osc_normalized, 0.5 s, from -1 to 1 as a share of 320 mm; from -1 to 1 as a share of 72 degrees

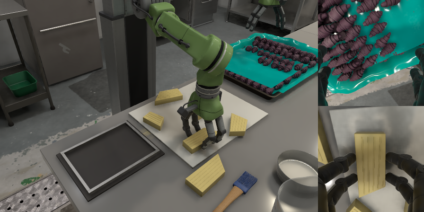R 647 -327 31, 0 0 -100, -100 8 0, 42, tips 18 -29 147, 18 29 146, -18 30 147, -18 -30 147. L 443 338 137, 4 -3 -100, -52 -86 0, 126, tips 18 74 147, 18 -74 147, -18 -74 147, -18 74 147. Base. Camera 968 -788 546, -59 54 -60, 67 74 1

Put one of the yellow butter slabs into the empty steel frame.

[0.002, 0.000, 0.029, 0.000, 0.000, 0.000, 0.65, 0.000, 0.069, -0.030, 0.000, -0.096, -0.042, 0.000, -0.099, -0.045, 0.000, 0.099, -0.045, 0.000, 0.000, 0.000, 0.000, 0.000, 0.000, -1.00, 0.000, 0.000, 0.000, 0.000, 0.000, 0.000, 0.000, 0.000, 0.000, 0.000, 0.000, 0.000, 0.000, 0.000, 0.000]
